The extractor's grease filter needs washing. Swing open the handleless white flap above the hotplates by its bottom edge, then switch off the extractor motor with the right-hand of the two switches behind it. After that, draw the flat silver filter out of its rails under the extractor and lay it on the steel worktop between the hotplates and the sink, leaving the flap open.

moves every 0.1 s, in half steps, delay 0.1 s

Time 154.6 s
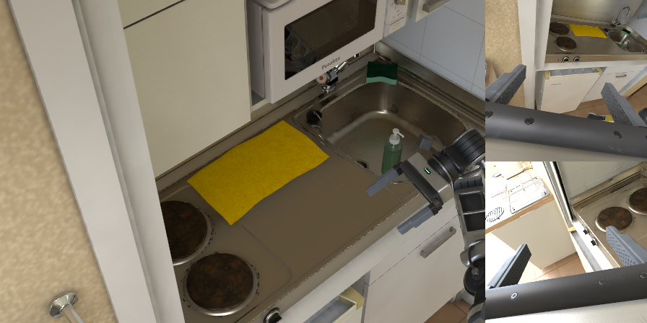C545 R562769479418542462462507592110e624807535 L510768336476534591596497527110e572803285

hold
R500494500 L500494500
R500482500e500482500 L500482500e500482500
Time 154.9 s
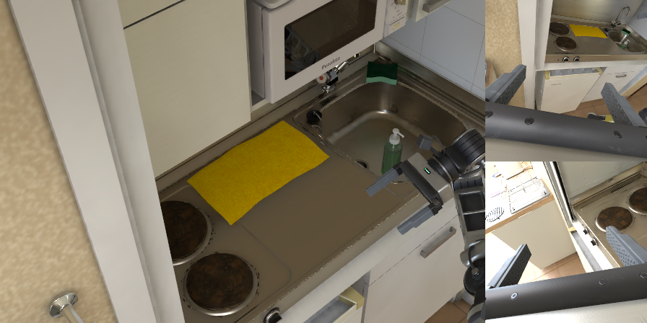C545 R562769479418542462462507592110e624807535 L510768336476534591596497527110e572803285

R500466500e497466501 L500466500e500464500
R500454500e503452499 L500454500e499456502
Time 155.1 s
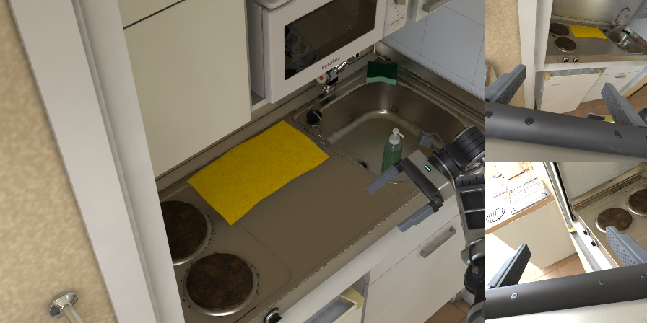C545 R562765479418542462462507592110e624803535 L509764336476534591596497527110e571799285

R500450500e510448499 L500450500e495454504
R500454500e506454499 L500454500e497458501
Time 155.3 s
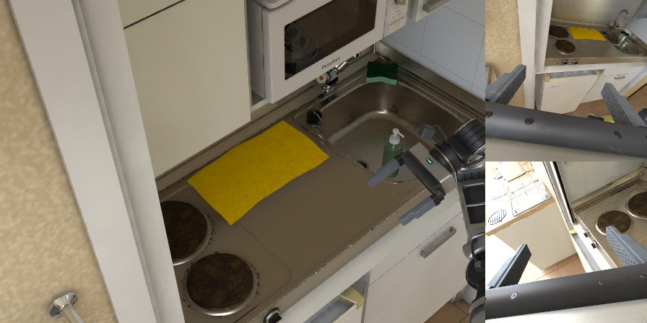C545 R562761479418542462462507592110e625800535 L509760336476534591596497527110e571796286

R500460500e500460500 L500460500e500460500
R500464500e497464501 L500464500e501462498
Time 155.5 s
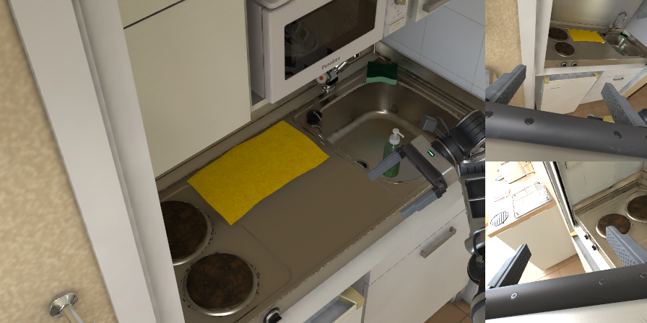C545 R562754479418542462462508592110e626792534 L510754336476534591596497527110e571789286

R500472500e486476500 L500472500e508466495
hold
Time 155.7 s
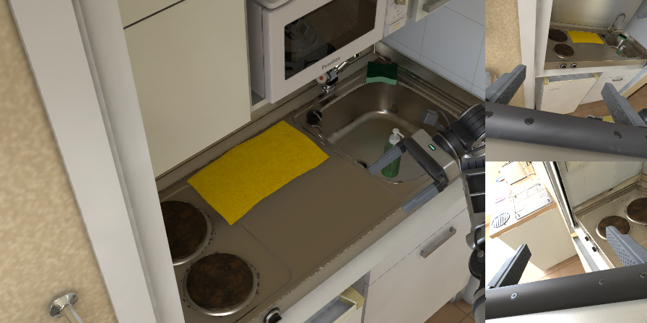C545 R562752479417542462462507592110e626790534 L510751336476534591596497527110e571787286

hold
hold
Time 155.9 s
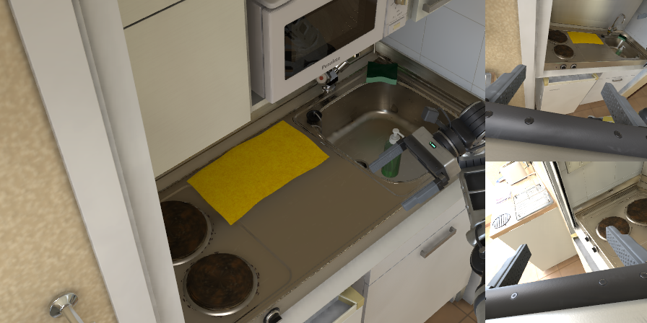C545 R562751479418542462462508592110e624789535 L510750336476534591596497527110e572785285

hold
hold
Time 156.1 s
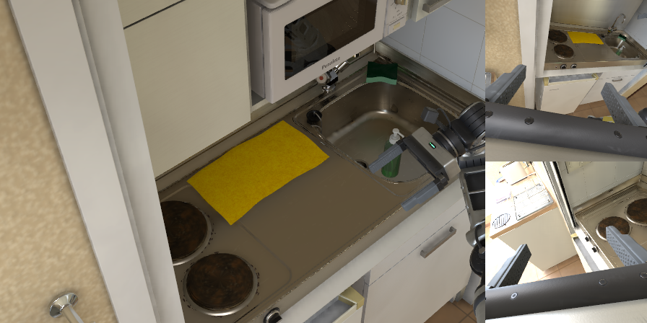C545 R562751479418542462462507592110e624789535 L509750336476534591596497527110e572785285

R455492505492494509460
R412484509485490521460
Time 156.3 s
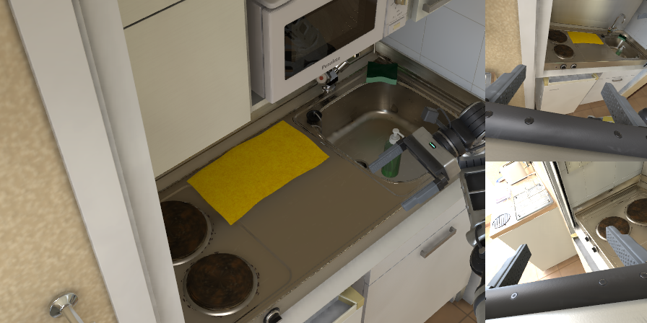C545 R561751479417541462461508592110e624789535 L510750336476534591596497527110e572785285

R395484513481488523460
R397482511480486525460
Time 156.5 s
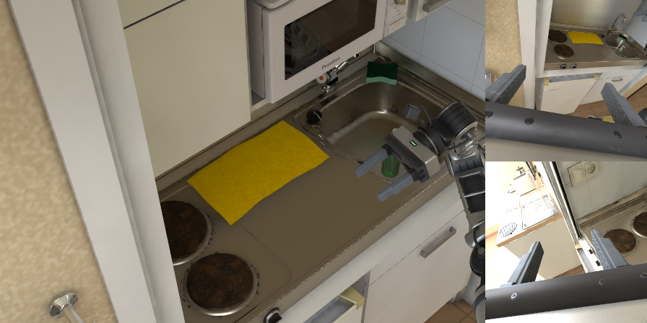C545 R550749480416531455456511589070e621792535 L509750336476534591596496527110e572785285

R399482510481488526460
R403484512482488524460e514478504
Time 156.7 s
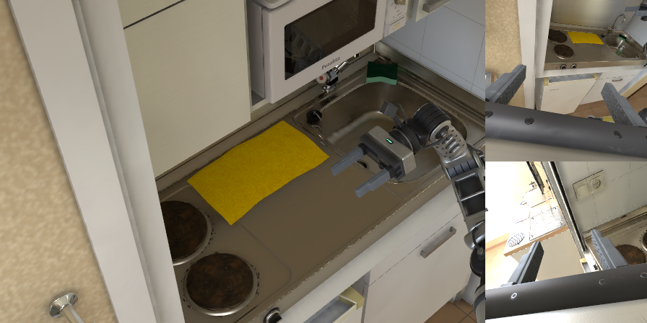C545 R536747481417518448449513585052e619794535 L510750336476534591596497527110e572785285

R418486517483490523470e487496501
R436490516486494519500e444532496
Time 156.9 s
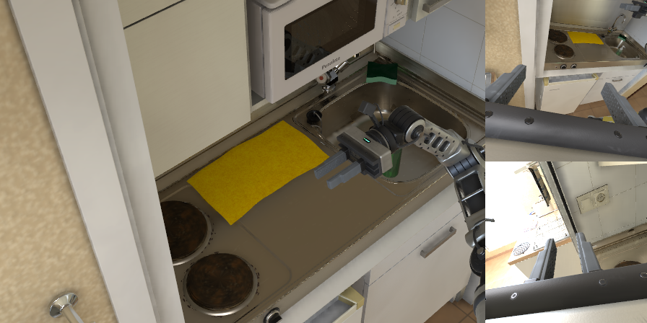C545 R529746483418510444446514583030e621792535 L509750336476534591596497527110e572785285

R441494511488494516500
R441496511485496517500
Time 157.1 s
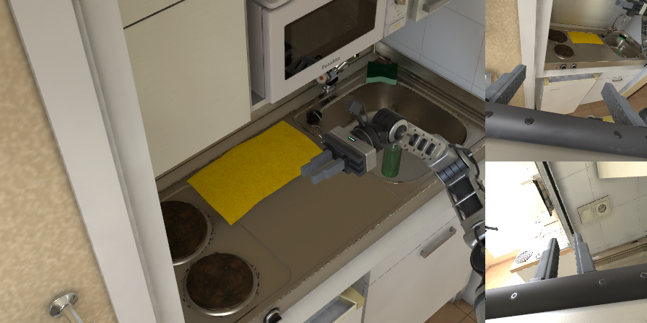C545 R521745484419500441442515580022e611798534 L509750336476534591596497527110e572785285

R436494516474502524500
R429498524461512528500
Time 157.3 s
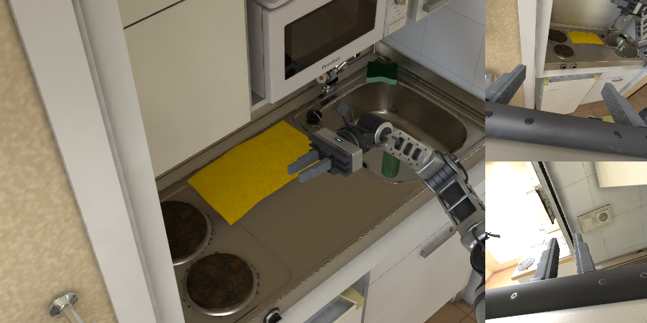C545 R516744485420492441440516579022e608800533 L510750336476534591596497527110e572785285

R432500530454520528500
R444500529455520526500
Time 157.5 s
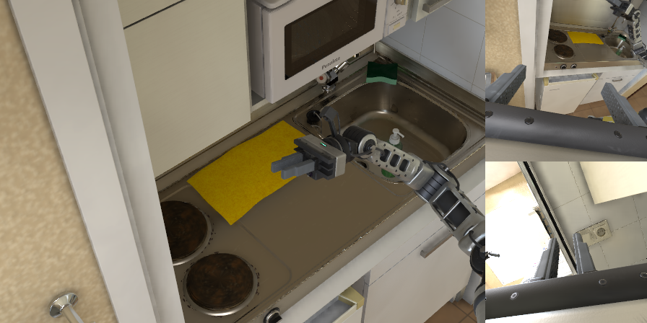C545 R507744488418475448443523579022e604806531 L509750336476534591596497527110e572785285

R460502522465516523500
R471504517473512516500
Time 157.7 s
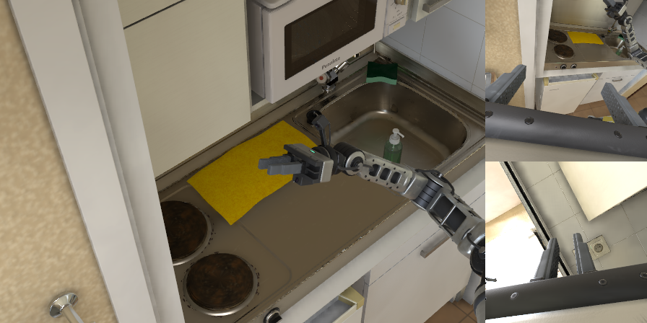C545 R501745492418457461446531579022e601812528 L509750336476534591596497527110e572785285

R478502512479510515500e473536479
R480502513479510515500
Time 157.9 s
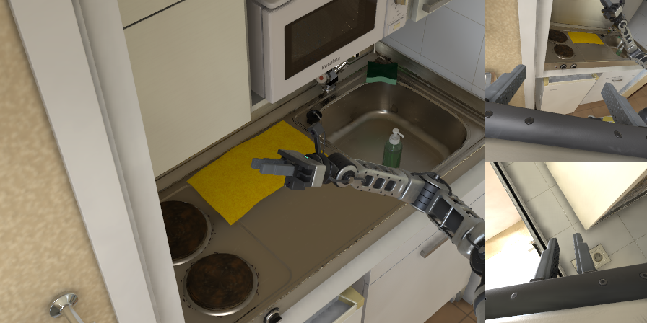C545 R498745493420449468447534578022e598815527 L510750336476534591596497527110e572785285

R472508522473512514500
R465510530468516518500
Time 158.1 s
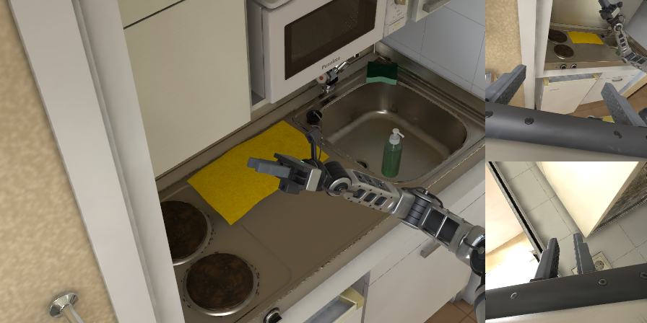C545 R496745494421444474448538577022e595821523 L510750336476534591596497527110e572785285

R464512532463518522500
R460514534458520526500
